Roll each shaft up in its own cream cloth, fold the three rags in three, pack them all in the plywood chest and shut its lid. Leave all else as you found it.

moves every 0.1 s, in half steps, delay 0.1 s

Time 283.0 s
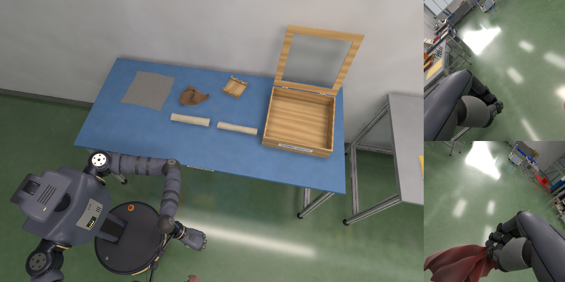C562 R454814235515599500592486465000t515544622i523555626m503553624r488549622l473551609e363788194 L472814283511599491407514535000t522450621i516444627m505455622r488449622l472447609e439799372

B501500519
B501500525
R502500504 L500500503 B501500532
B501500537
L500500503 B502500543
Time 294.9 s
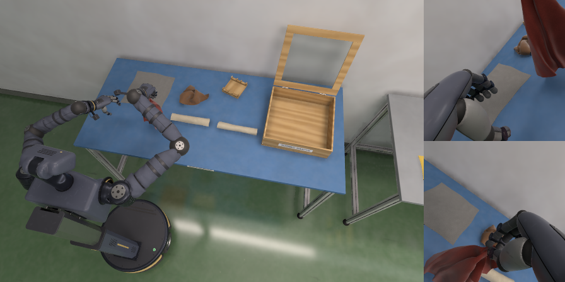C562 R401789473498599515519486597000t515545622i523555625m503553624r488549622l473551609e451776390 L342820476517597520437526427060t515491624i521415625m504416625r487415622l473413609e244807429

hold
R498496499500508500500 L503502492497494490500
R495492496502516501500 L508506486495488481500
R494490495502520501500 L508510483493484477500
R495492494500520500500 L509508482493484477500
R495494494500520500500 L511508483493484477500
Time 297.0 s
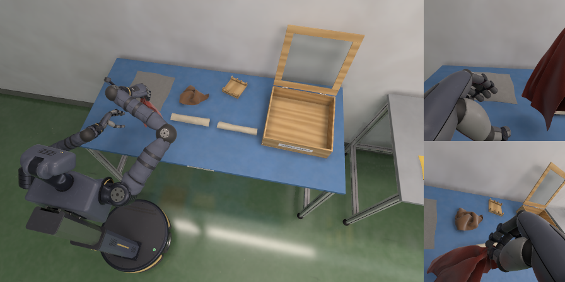C562 R397782468506598518578485561000t515545622i523555625m503553624r488549622l473551609e437757397 L355828460573563528512529405060t515491624i521415625m504416625r487415622l473413609e253844410

R494492495502522501500e477464500 L514510483496484476500
R496490495502522501500e478466498 L513510480493484477500
R496492495500520503500e477468497 L512510481493484477500
R495492496502520501500e475468496 L514510483494484478500
R495492496502520501500e474468498 L514510483494484478500
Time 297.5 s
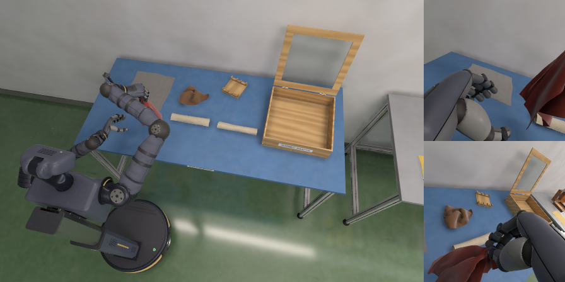C562 R396780467508598517589485544000t515545622i523555625m503553624r488549622l473551609e430747396 L359830456580547537532520407060t515491624i521415625m504416625r487415622l473413609e261855399

R495490496500520500500e474468498 L514510483494484478500
R495492494500520500500e471470498 L515512481493484477500
R495492494502520501500e472470496 L515510481493484477500
R496492495502520501500e471472495 L515510481494484478500
R497492498502520501500e470474497 L514510483496486479500
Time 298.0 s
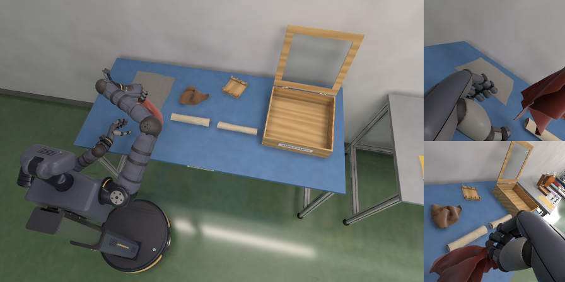C562 R395777466510598517596486526000t515545622i523555625m503553624r488549622l473551609e423739395 L363832451582532548549506413060t515491624i521415625m504416625r487415622l473413609e271862387

R497494498 L507506488498492486500
hold
L500500500498500499500
hold
hold
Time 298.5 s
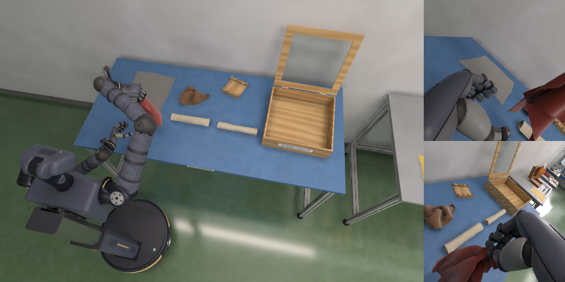C562 R394776465511598516597486519000t515545622i523555625m503553624r488549622l473551609e421737395 L364833449582526551553500415060t515491624i521415625m504416625r487415622l473413609e273864383

hold
hold
hold
hold
hold
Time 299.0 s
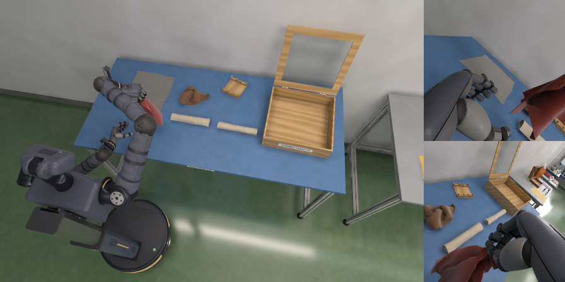C562 R394777465511598516597486519000t515545622i523555625m503553624r488549622l473551609e421737395 L364833450582526551553500415060t515491624i521415625m504416625r487415622l473413609e273864384

hold
hold
R500500500
hold
hold
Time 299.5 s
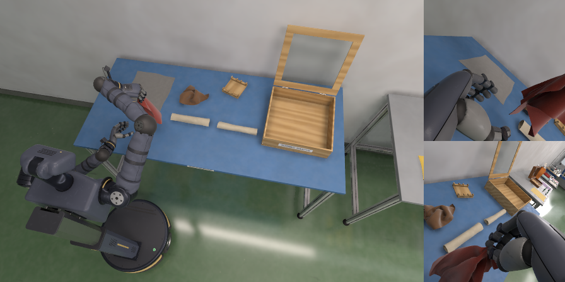C562 R394777465511598516597486519000t515545622i523555625m503553624r488549622l473551609e421737395 L364833450582526551553500415060t515491624i521415625m504416625r487415622l473413609e273864384

hold
hold
hold
hold
hold
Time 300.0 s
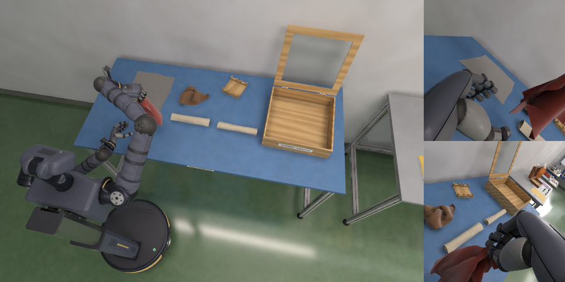C562 R395777465511598516597486519000t515545622i523555625m503553624r488549622l473551609e421737395 L364833450582526551553500415060t515491624i521415625m504416625r487415622l473413609e273864384

hold
hold
hold
hold
hold
L513498513t500494500i500505500m500505500r500505500l500505500
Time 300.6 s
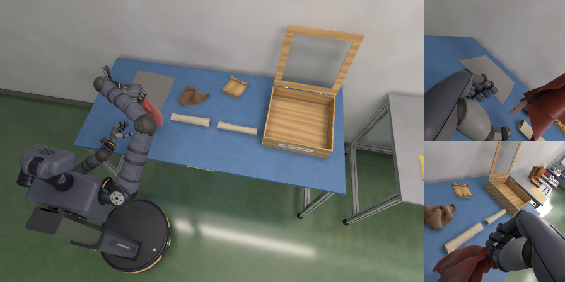C562 R395777465511598516597486519000t515545622i523555625m503553624r488549622l473551609e421737395 L364833450582526551553500415060t515491624i521415625m504416625r487415622l473413609e273864384

L526496525
L529494531t500494500i500505500m500505500r500505500l500505500
L529496528t500499500i500501500m501500500r500504500l500503500e527490524
L530498526t500493499i500504500m500502500e527490524
L532502525t500498500i500503500m500502500e528492519
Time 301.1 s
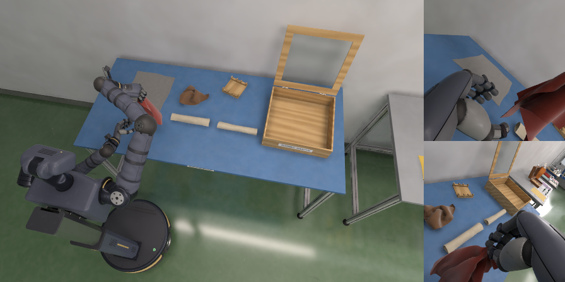C562 R395777465511598516597486519000t515545622i523555625m503553624r488549622l473551609e421737395 L371832456582526551553500415050t515485624i521420625m504420625r487422622l473420609e281862389

L531506522t500492499i500505500m500503500e527492514
L532508520t500502500i500501500
L532510520
L531510519
L519506512i500499500
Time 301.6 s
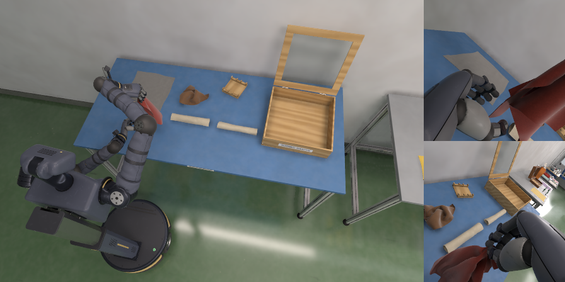C562 R395777465511598516597486519000t515545622i523555625m503553624r488549622l473551609e421737395 L380834463582526551553500415044t515482624i521424625m504423625r487423622l473420609e288860392

hold
hold
hold
hold
hold
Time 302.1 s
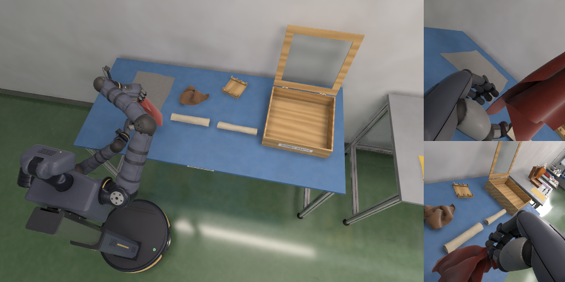C562 R394777465511598516597486519000t515545622i523555625m503553624r488549622l473551609e421737395 L381835464582526551553500415045t515483624i521423625m504423625r487423622l473420609e289860392

hold
hold
hold
Lt500496500i500504500m500504500r500505500l500504500
Li500505500r500506500
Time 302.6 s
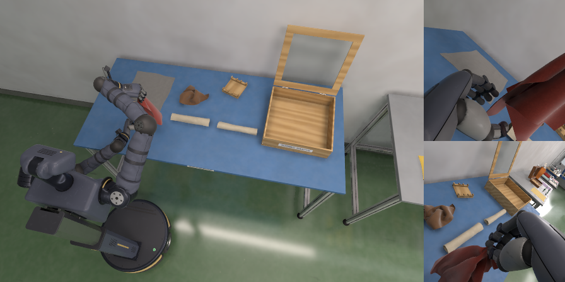C562 R395777465511598516597486519000t515545622i523555625m503553624r488549622l473551609e421737395 L381835464582526551553500415044t515483624i521424625m504424625r487424622l473421609e289860392

Lt500496500i500505500m500504500r500506500l500504500
Lt500496500i500505500m500504500r500506500l500505500
Li500505500m500504500r500506500
Lt500497500i500505500m500504500r500506500l500505500
Lt500497500i500505500m500504500r500506500l500505500
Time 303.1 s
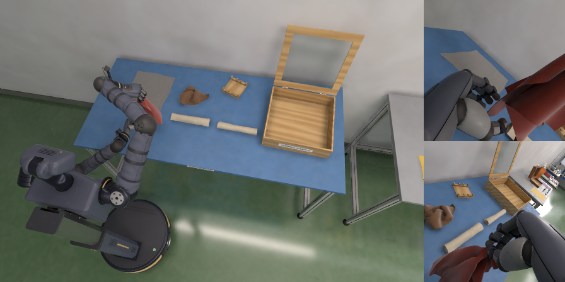C562 R395777465511598516597486519000t515545622i523555625m503553624r488549622l473551609e421737395 L381835464582526551553500415031t516477624i521432625m504431625r487434622l473428609e289860392

Lt499497500i500505500m500504500r500506500l500505500
Lt499496500i500505500m500504500r500506500l500505500
Lt500496500i500505500m500504500r500506499l500505500
Lt500496500i500505500m500504500r500506499l500505500
Lt500496500i500505500m500504500r500506500l500505500
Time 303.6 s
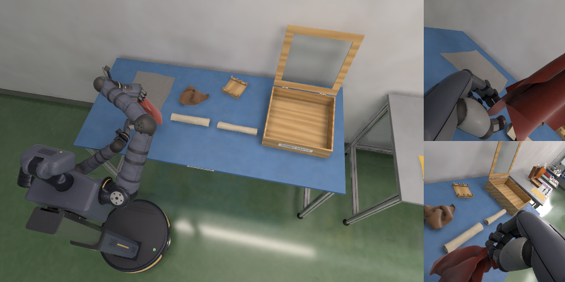C562 R395777465511598516597486519000t515545622i523555625m503553624r488549622l473551609e421737395 L381835464582526551553500415019t515472624i521440626m504437625r487443621l472436609e289860392

Lt500496500i500506500m500504500r500505500l500505500
Lt500496500i500506500m500504500r500504500l500505500
Lt500496500i500506500m500504500l500505500
Lt500495500i500506499m500505500r500503500l500506500
Lt500495500i500506499m500505500r500505500l500506500
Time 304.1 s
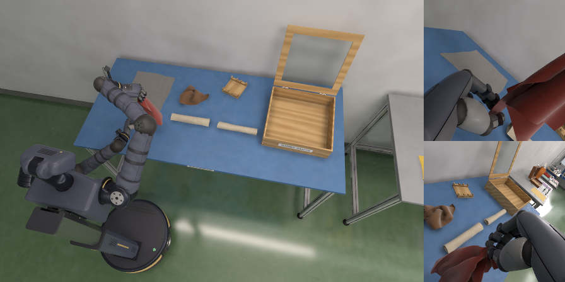C562 R395777465511598516597486519000t515545622i523555625m503553624r488549622l473551609e421737395 L381835464582526551553500415007t515467624i521447626m504442625r487449621l472443609e289860392

Lt500495500i500505499m500505500l500506500
Lt500495500m500505500l500505500
Lt500494500m500505500
Lt500493500m500505500
Lt500494498m500501499
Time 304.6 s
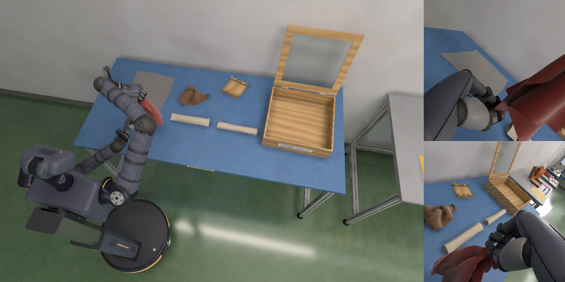C562 R395777465511598516597486519000t515545622i523555625m503553624r488549622l473551609e421737395 L381835464582526551553500415000t515463626i522450626m504450626r487453621l472451610e289860392

Lt501487495i499508497m500503498
Lt502481492i498512495m500505497
Lt502479492i498513495
hold
hold
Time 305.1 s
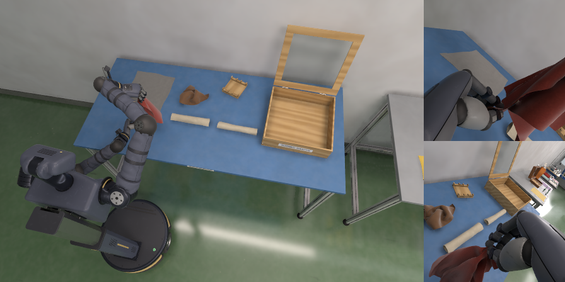C562 R395777465511598516597486519000t515545622i523555625m503553624r488549622l473551609e421737395 L381835464582526551553500415000t514460624i523451625m504452625r487453621l472451609e289860392

hold
Li497512495
hold
hold
hold
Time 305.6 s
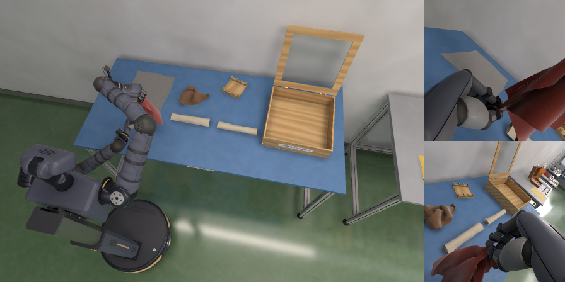C562 R395777465511598516597486519000t515545622i523555625m503553624r488549622l473551609e421737395 L381835464582526551553500415000t514460624i523451625m504452625r487453621l472451609e289860392

hold
hold
hold
hold
hold
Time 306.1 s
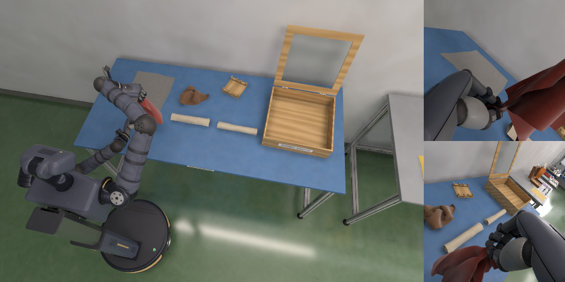C562 R395777465511598516597486519000t515545622i523555625m503553624r488549622l473551609e421737395 L381835464582526551553500415000t514460624i523451625m504452625r487453621l472451609e289860392

hold
hold
R509506495503490500500e516490482 L489480501504506511500
R517514491507480501500e535484464 L476462504506514522500
R523514487507474501500e548492461 L474454505506516525500
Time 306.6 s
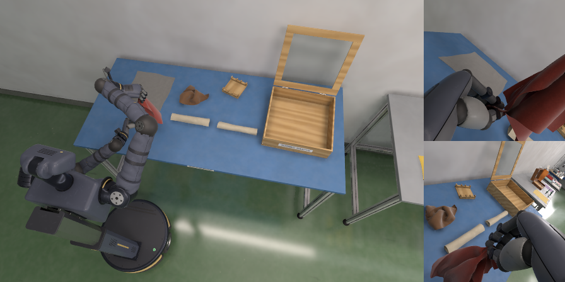C562 R396778465510598520595485526000t515545622i523555625m503553624r488549622l473551609e424735391 L379831464582531548549506413000t514460624i523450625m504452625r487453621l472451609e286858397

R523514487507474501500e553504465 L475456503506516525500
R521516489507474501500 L474456505508518526500
R520516490509474502500 L472456506508518526500
R520516490509474502500 L474456505506516525500e467458555
R520516488508474499500 L475456503506516525500
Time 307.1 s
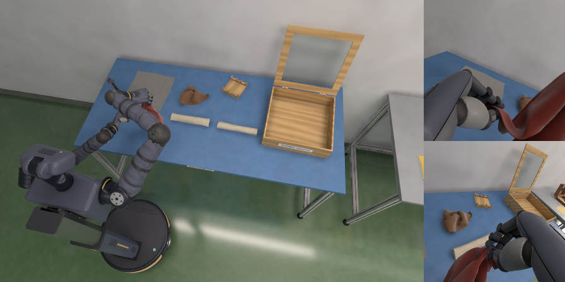C562 R402783462503596529586483548000t515545622i523555625m503553624r488549622l473551609e439739382 L371820465579548537531521407000t514459624i523450625m504452625r487453621l472451609e276849411

R521516489508474499500 L475454503506518525500
R520514490507474501500 L474454505506518525500
R520516490507474501500 L474456505506516528500
R521516489509474502500 L475456503508516526500
R521516489509474502500 L482454501506518525500
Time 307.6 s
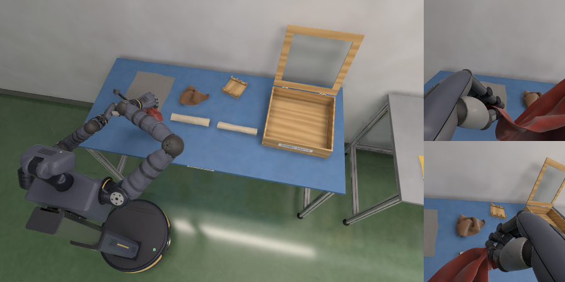C562 R407787460495593535572479566000t515545622i523555625m503553624r488549622l473551609e453747372 L364808465570565529510531406000t514459624i523450625m504452625r487453621l472451609e269836423

R519516489510474500500 L489452501509516525500
R516518489508474499500 L498448499516510522500e500444536
R512522491508476503500 L508448496522504517500e511448531
R508526493510482513500 L518446494526502515500
R503530492512490520500 L525444491526504515500
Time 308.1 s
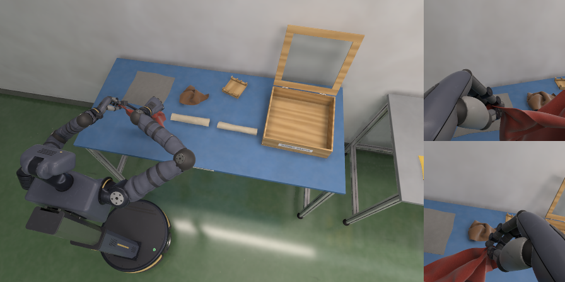C562 R411792458483590541557475579000t514545622i523555625m503553624r488549622l473551609e463758361 L364795465559573535495546412000t513459624i523450625m503451625r487453621l472451609e271821432

R498534493513494523500 L526442490526504515500
R494536495512494524500 L525444491526502515500
R491538495513494525500 L525444491526502515500
R491538495513494525500 L525444491526502515500
R491538495512494524500 L525444491526504515500e522444514
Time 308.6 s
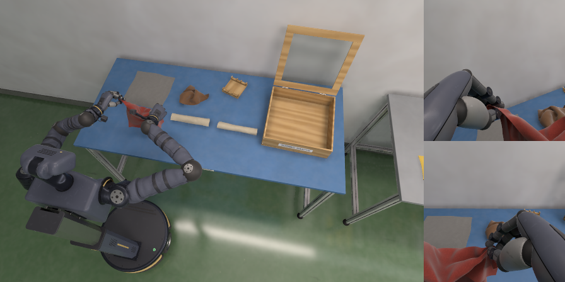C562 R408802457461578549557479579000t514545622i523555625m503553624r488549622l473551609e468770354 L371779463549571551483565426000t513459624i523450625m503451625r487453621l472451609e279808437

R491538495513496523500 L526444492528504516500
R491538495513496523500 L525444491529502515500
R489536494513494523500 L522448492526502512500
R495522496506496515500 L514468495514502508500
hold
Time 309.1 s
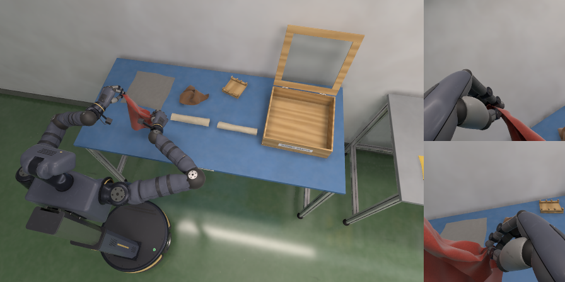C562 R406811455444564554558483580000t514545622i523555625m503553624r488549622l473551609e471778350 L377766462541564565472576442000t513459624i523451625m503451625r487453621l472451609e284796439

hold
R497500500
hold
hold
hold
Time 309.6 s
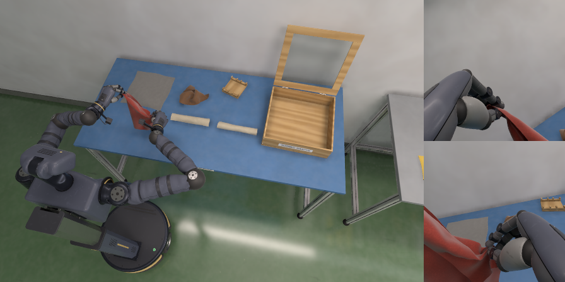C562 R405811456444564553558483580000t514545622i523555625m503553624r488549622l473551609e471778350 L377766462541564565472576442000t513459624i523451625m503451625r487453621l472451609e284796439

hold
hold
hold
Rt504519491i497487494m501495498r499501500l500501500
Rt502505497i498498498m501505500r499509501l498509502
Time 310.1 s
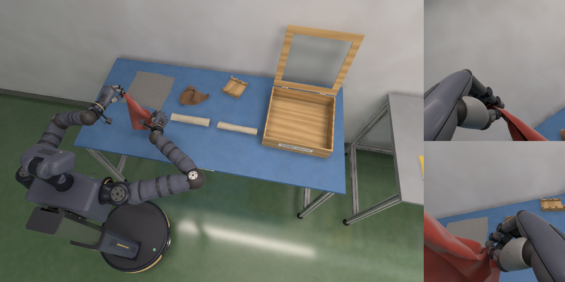C562 R405811456444564553558483580000t514545622i522555625m503553624r488549622l473551609e471778350 L377766462541564565472576442000t513459624i523451625m503451625r487453621l472451609e284796439

Rt501481502i499516500m501517501r499520501l498524502
Rt501467503i499523500m501522501r499530501l499527501
Rt501466503i499524500m500519501r501521499
Rt500480501i500515500m500515500l501512498
Rt500494500i500506500m500508500r501506499l502507498
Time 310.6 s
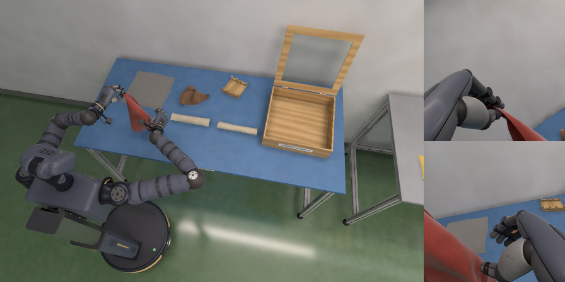C562 R405811456444564553558483580052t515512625i521581625m504578625r488578622l471580611e471778350 L377766462541564565472576442000t513459624i523451625m503451625r487453621l472451609e284796439

hold
hold
hold
hold
hold
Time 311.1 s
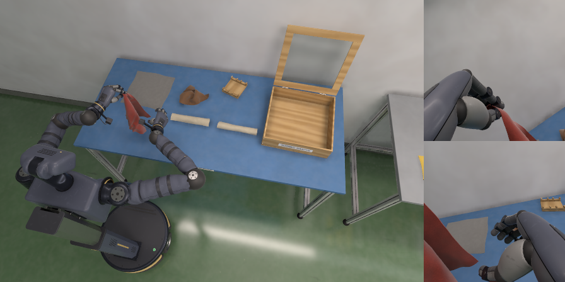C562 R405811456444564553558483580055t515512625i521582625m504582625r488582622l473585609e471778350 L377766462541564565472576442000t513459624i523451625m503451625r487453621l472451609e284796439

hold
hold
hold
hold
hold
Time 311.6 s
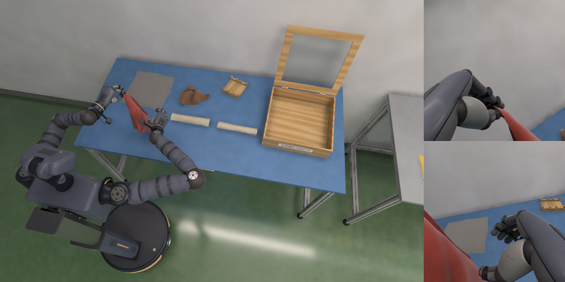C562 R405811456444564553558483580055t515512625i521582625m504582625r488582622l473585609e471778350 L377766462541564565472576442000t513459624i523451625m503451625r487453621l472451609e284796439

hold
R511512483505504506500
R523524464509510512500
R529530456509512515500
R528528458508512516500
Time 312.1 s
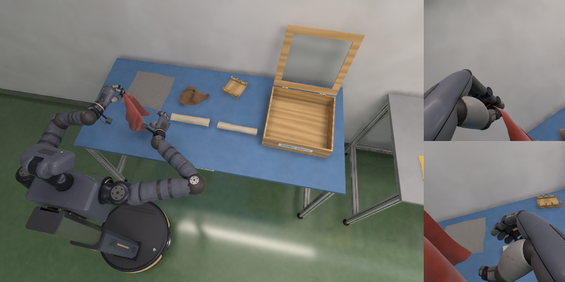C562 R409814451444558559562484576055t515512625i521582625m504582625r488582622l473585609e471782344 L377766462541564565472576442000t513459624i523451625m503451625r487453621l472451609e284796439

R525530458508510516500
R524530460509510515500
R525530461509512515500
R526528460508512516500
R526528460506510515500
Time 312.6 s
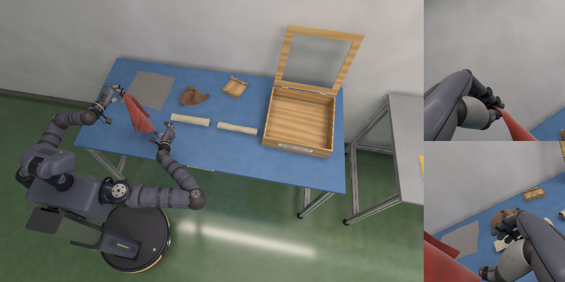C562 R416822441443545569572488568055t515512625i521582625m504582625r488582622l473585609e472787329 L377766462541564565472576442000t513459624i523451625m503451625r487453621l472451609e284796439

R524528463507510513500
R513518477
R503506492500502503500
hold
hold
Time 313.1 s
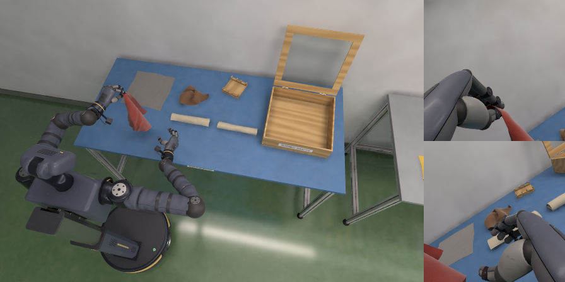C562 R420826434444538574577492563055t515512625i521582625m504582625r488582622l473585609e471788321 L377766462541564565472576442000t513459624i523451625m503451625r487453621l472451609e284796439

hold
hold
hold
hold
hold
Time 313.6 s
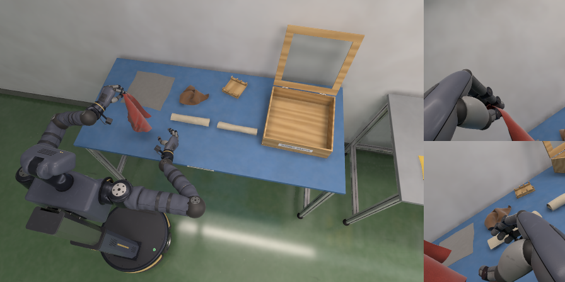C562 R420826434444538574577492563055t515512625i521582625m504582625r488582622l473585609e471788321 L377766462541564565472576442000t513459624i523451625m503451625r487453621l472451609e284796439

hold
hold
hold
hold
hold
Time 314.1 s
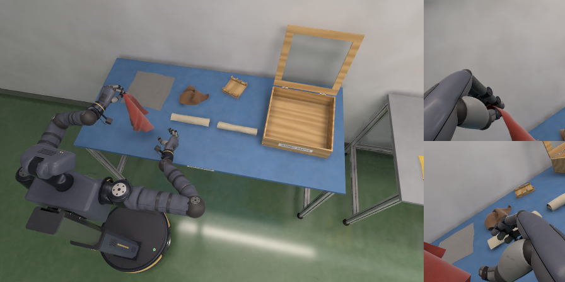C562 R420826434444538574577492563055t515512625i521582625m504582625r488582622l473585609e471788321 L377766462541564565472576442000t513459624i523451625m503451625r487453621l472451609e284796439

hold
hold
hold
hold
hold
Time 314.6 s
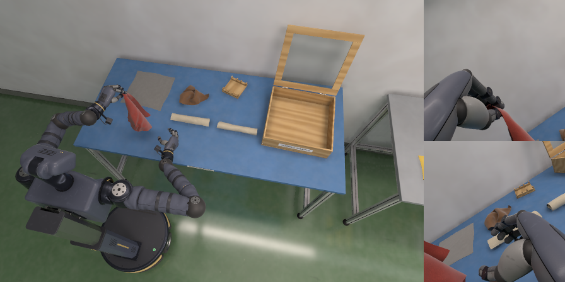C562 R420826434444538574577492563055t515512625i521582625m504582625r488582622l473585609e471788321 L377766462541564565472576442000t513459624i523451625m503451625r487453621l472451609e284796439

hold
hold
hold
hold
hold
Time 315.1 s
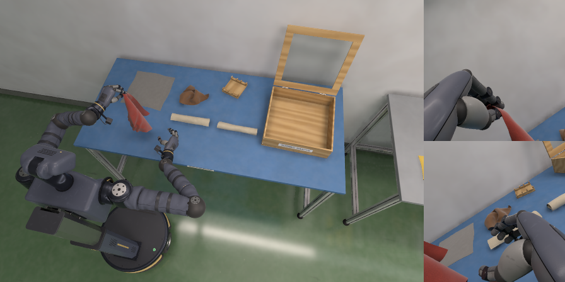C562 R420826434444538574577492563055t515512625i521582625m504582625r488582622l473585609e471788321 L377766462541564565472576442000t513459624i523451625m503451625r487453621l472451609e284796439

hold
hold
hold
hold
hold
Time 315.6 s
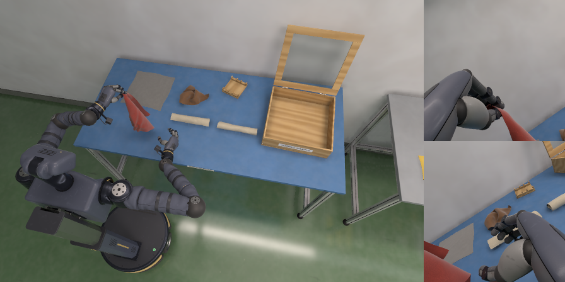C562 R420826434444538574577492563055t515512625i521582625m504582625r488582622l473585609e471788321 L377766462541564565472576442000t513459624i523451625m503451625r487453621l472451609e284796439

hold
hold
hold
hold
hold
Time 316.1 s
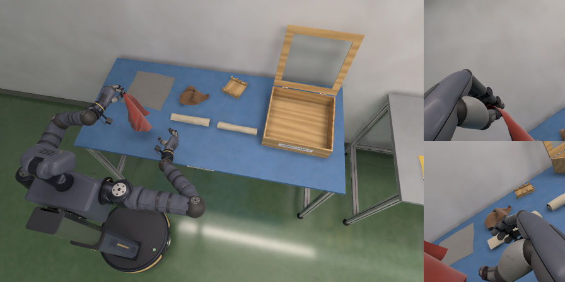C562 R420826434444538574577492563055t515512625i521582625m504582625r488582622l473585609e471788321 L377766462541564565472576442000t513459624i523451625m503451625r487453621l472451609e284796439

hold
hold
hold
hold
hold
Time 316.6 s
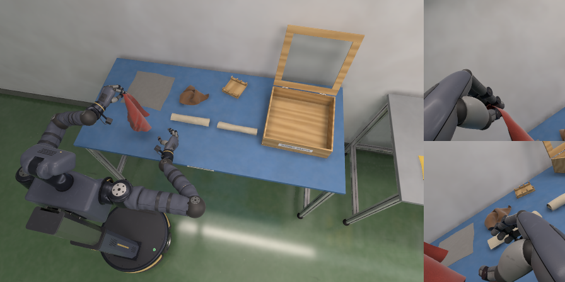C562 R420826434444538574577492563055t515512625i521582625m504582625r488582622l473585609e471788321 L377766462541564565472576442000t513459624i523451625m503451625r487453621l472451609e284796439

hold
hold
hold
hold
hold
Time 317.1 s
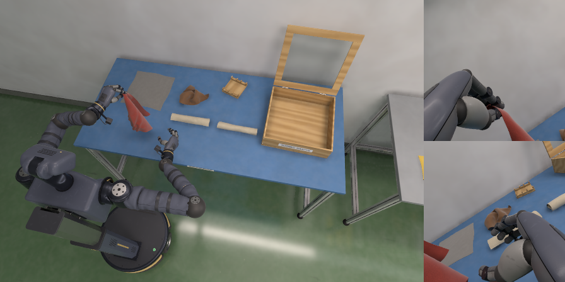C562 R420826434444538574577492563055t515512625i521582625m504582625r488582622l473585609e471788321 L377766462541564565472576442000t513459624i523451625m503451625r487453621l472451609e284796439

hold
hold
hold
hold
hold
